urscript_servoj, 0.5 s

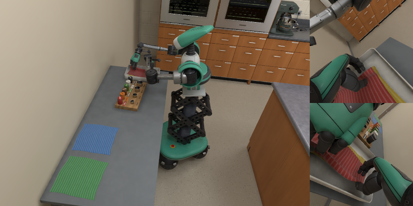R joints 47 54 -31 91 91 -78 -69, 536 -265 46, 20 -2 -98, 10 99 0, 24, tips 15 27 124, 24 66 125, 6 66 125, -10 40 66, -21 39 60. L joints 85 -3 -88 81 86 -55 -15, 376 -246 43, 0 0 -100, 10 100 0, 24, tips 15 -27 124, 24 -67 125, 6 -66 125, -10 -40 66, -22 -39 60. Torso joints 229. Base. Camera 243 1696 1190, 3 -78 -62, -99 -9 7
servoj([0.8289, 0.9364, -0.5412, 1.5886, 1.5951, -1.3634, -1.1966]) # right
rq_move(191) # right
set_thumb([0.015, 0.027, 0.124]) # right
set_index([0.024, 0.066, 0.125]) # right
set_middle([0.006, 0.066, 0.125]) # right
set_ring([-0.010, 0.040, 0.066]) # right
set_little([-0.021, 0.039, 0.060]) # right
servoj([1.4843, -0.0469, -1.5287, 1.4114, 1.4958, -0.9605, -0.2680]) # left
rq_move(191) # left
set_thumb([0.015, -0.027, 0.124]) # left
set_index([0.024, -0.067, 0.125]) # left
set_middle([0.006, -0.066, 0.125]) # left
set_ring([-0.010, -0.040, 0.066]) # left
set_little([-0.022, -0.039, 0.060]) # left
set_torso([0.229])
set_base([0.000, 0.000, 0.0000])

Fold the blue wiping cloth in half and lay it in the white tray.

servoj([0.8833, 0.9544, -0.5217, 1.5844, 1.6189, -1.4322, -1.1783]) # right
set_index([0.024, 0.067, 0.125]) # right
set_middle([0.006, 0.067, 0.125]) # right
servoj([1.5388, -0.0747, -1.5041, 1.3973, 1.5343, -0.9916, -0.2503]) # left
rq_move(192) # left
set_little([-0.021, -0.039, 0.060]) # left
